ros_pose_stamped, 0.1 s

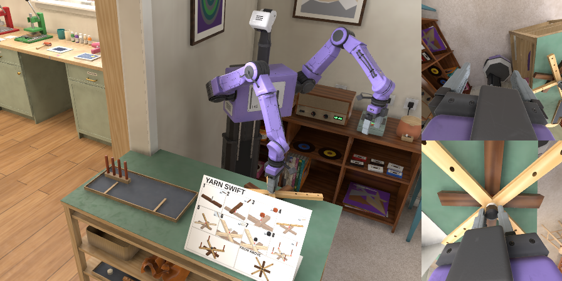R 499 -119 93, 0 0 -100, -58 81 0, 29. L 465 390 302, 0 0 -100, 34 -94 0, 94. Base. Camera 1639 -831 1075, -82 29 -50, 32 95 3
right_pose: {position: {x: 0.4991, y: -0.1188, z: 0.0927}, orientation: {x: -0.307, y: 0.952, z: 0.001, w: 0.002}}
right_gripper: {position: 0.0287}
left_pose: {position: {x: 0.4646, y: 0.3903, z: 0.3020}, orientation: {x: 0.985, y: 0.174, z: 0.002, w: 0.002}}
left_gripper: {position: 0.0940}
base: {forward: 0.0000, left: 0.0000, turn_left: 0.000}

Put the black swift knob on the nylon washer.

right_pose: {position: {x: 0.4982, y: -0.1193, z: 0.0918}, orientation: {x: -0.307, y: 0.952, z: 0.001, w: 0.002}}
right_gripper: {position: 0.0407}
left_pose: {position: {x: 0.4648, y: 0.3896, z: 0.3021}, orientation: {x: 0.985, y: 0.174, z: 0.002, w: 0.002}}
base: {forward: -0.0001, left: 0.0000, turn_left: 0.000}
